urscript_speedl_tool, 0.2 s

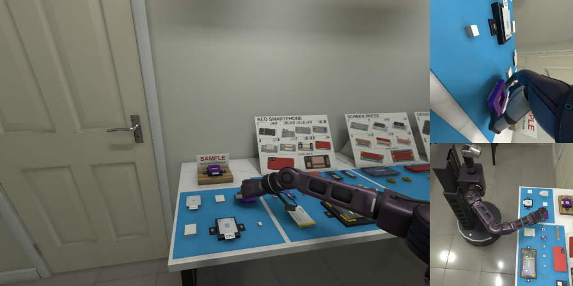R 118 397 474, -9 77 64, -99 0 -14, 34, tips 13 7 95, 13 71 95, 5 38 53, -8 35 48, -18 34 43. Base. Camera 408, 0 35 94, 100 0 0

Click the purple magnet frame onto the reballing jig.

speedl(in_tool([-0.029, 0.001, -0.035, 0.00, 0.00, 0.00]), a=5)
rq_move(195)
set_thumb([0.000, 0.000, 0.000])
set_index([0.000, 0.000, 0.000])
set_middle([0.000, 0.000, 0.000])
set_ring([0.000, 0.004, -0.005])
set_little([-0.002, 0.005, -0.004])
set_base([0.000, 0.000, 0.00])
